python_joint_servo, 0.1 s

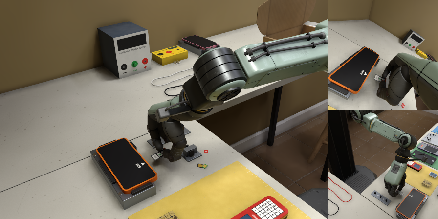R joints 3 24 68 -36 -82 89, 674 -149 22, 13 1 -99, 5 -100 0, 3, tips 22 38 129, 24 69 131, 8 53 87, -13 48 77. Torso joints 738. Camera 893 336 461, -36 -77 -52, -89 46 -6
arm.servo_j([0.052, 0.416, 1.181, -0.636, -1.429, 1.553])
arm.gripper.move(0.003)
arm.move_thumb(0.022, 0.038, 0.129)
arm.move_index(0.024, 0.069, 0.131)
arm.move_middle(0.008, 0.053, 0.087)
arm.move_ring(-0.013, 0.048, 0.077)
torso.move(0.738)

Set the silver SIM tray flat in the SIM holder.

arm.servo_j([0.052, 0.414, 1.204, -0.634, -1.447, 1.539])
arm.gripper.move(0.001)
arm.move_thumb(0.022, 0.040, 0.129)
arm.move_index(0.024, 0.068, 0.131)
